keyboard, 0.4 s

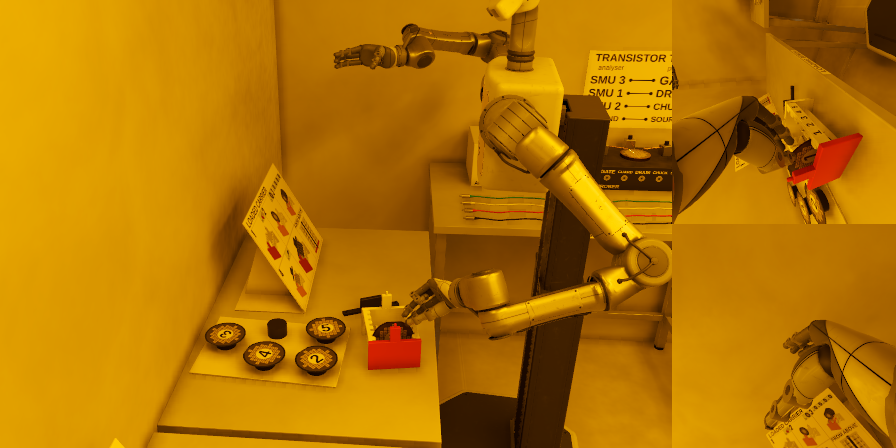R 52 440 1979, -55 7 -83, -84 -4 55, 104, tips 9 -10 133, 25 112 135, 7 113 135, -11 113 131. L 163 889 1312, -78 62 1, -6 -5 -100, 9, tips 16 -38 135, 26 -63 136, 7 -62 136, -11 -44 66. Base. Camera 1859, 0 44 90, 100 1 0

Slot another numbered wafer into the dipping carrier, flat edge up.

R> d1 L> a41 r47 s2 k2 q4 l8 z6 thumb -1 3 0 index 0 -5 0 middle 0 -5 0 ring 0 1 3
